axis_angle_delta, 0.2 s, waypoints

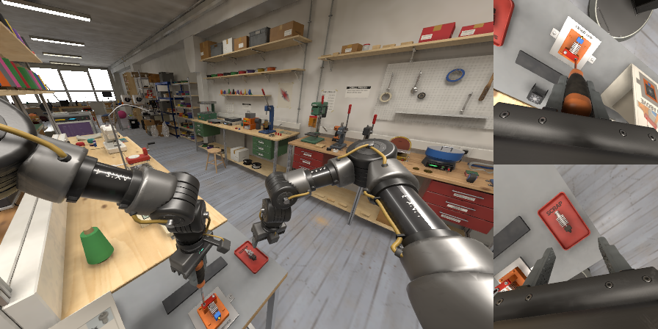R 541 -264 147, 31 0 -95, 0 -100 0, 70. L 462 -16 207, 0 0 -100, -69 73 0, 29. Base. Camera 136 -34 673, 85 -33 -40, -36 -93 0

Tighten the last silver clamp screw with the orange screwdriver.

right position: 0.0 0.0 0.0
left position: 0.0 0.0 -0.2; rotation: 0.00 0.00 -1.00 18.1; gripper: 0.0
